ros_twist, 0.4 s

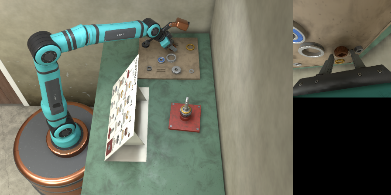R 700 376 34, 55 21 -81, -35 94 0, 52. Base. Camera 653 -892 1399, -5 55 -83, 100 4 -4

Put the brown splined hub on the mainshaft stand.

twist: {linear: {x: 0.000, y: 0.000, z: -0.006}, angular: {x: 0.00, y: 0.00, z: 0.00}}
gripper: {position: 0.052}
cmd_vel: {linear: {x: 0.000, y: 0.000}, angular: {z: 0.000}}
